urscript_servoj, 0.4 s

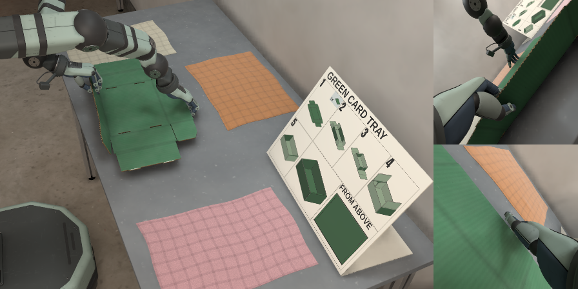R joints 89 -1 39 57 34 -1 -22, 598 -61 9, -21 -1 -98, 98 5 -21, 0, tips 54 80 67, 19 67 89, 4 70 93, -11 66 89. L joints 68 24 63 125 67 96 -2, 380 66 50, 36 -9 -93, -92 12 -37, 0, tips 12 -32 104, 17 -41 105, 3 -41 106, -11 -39 102. Torso joints 795. Base. Camera 317 -1219 982, 25 69 -68, 95 -32 2
servoj([1.5598, -0.0182, 0.6893, 0.9990, 0.5977, -0.0136, -0.3810]) # right
rq_move(255) # right
set_thumb([0.054, 0.080, 0.067]) # right
set_index([0.019, 0.067, 0.089]) # right
set_middle([0.004, 0.070, 0.093]) # right
set_ring([-0.011, 0.066, 0.089]) # right
servoj([1.1808, 0.4106, 1.1047, 2.1795, 1.1738, 1.6741, -0.0292]) # left
rq_move(255) # left
set_thumb([0.012, -0.032, 0.104]) # left
set_index([0.017, -0.041, 0.105]) # left
set_middle([0.003, -0.041, 0.106]) # left
set_ring([-0.011, -0.039, 0.102]) # left
set_torso([0.795])
set_base([0.000, 0.000, 0.0000])

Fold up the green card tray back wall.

servoj([1.5609, -0.0175, 0.6896, 1.0008, 0.5978, -0.0122, -0.3805]) # right
set_thumb([0.055, 0.081, 0.067]) # right
set_index([0.020, 0.068, 0.088]) # right
set_middle([0.004, 0.070, 0.094]) # right
servoj([1.2087, 0.3790, 1.0528, 2.1556, 1.1553, 1.6478, 0.0061]) # left
set_thumb([0.013, -0.066, 0.084]) # left
set_index([0.015, -0.017, 0.090]) # left
set_middle([0.004, -0.033, 0.101]) # left
set_ring([-0.009, -0.032, 0.099]) # left
